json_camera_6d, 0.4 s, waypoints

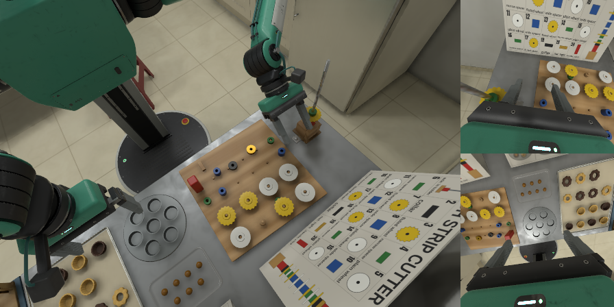R -220 132 428, 12 43 90, -81 56 -16, 110. L 179 -57 643, 49 82 29, -83 54 -14, 63. Camera 1457, -13 -43 -90
{"right": {"position": [-0.220, 0.132, 0.428], "rotation": [0.571, 0.708, -0.416, -0.812, 0.563, -0.157], "gripper": 0.110}, "left": {"position": [0.179, -0.057, 0.643], "rotation": [0.274, 0.172, -0.946, -0.828, 0.543, -0.142], "gripper": 0.063}}

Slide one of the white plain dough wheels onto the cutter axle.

{"right": {"position": [-0.221, 0.131, 0.427], "rotation": [0.571, 0.707, -0.418, -0.811, 0.563, -0.155], "gripper": 0.110}, "left": {"position": [0.188, 0.048, 0.636], "rotation": [0.273, 0.170, -0.947, -0.828, 0.542, -0.141], "gripper": 0.063}}
